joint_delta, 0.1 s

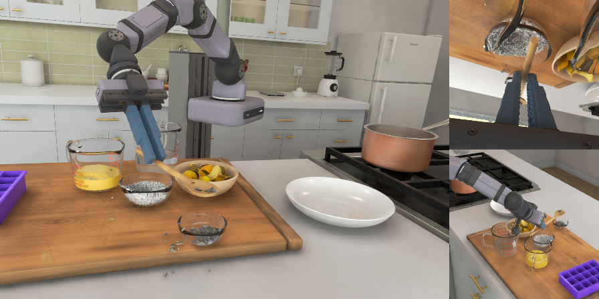R joints 90 51 66 54 55 -96, 238 -618 113, 66 -29 -69, 41 91 0, 10. Torso joints 847. Camera 630 -1089 303, -44 85 -27, 88 48 6

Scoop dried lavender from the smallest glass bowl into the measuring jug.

R507474524520503494490
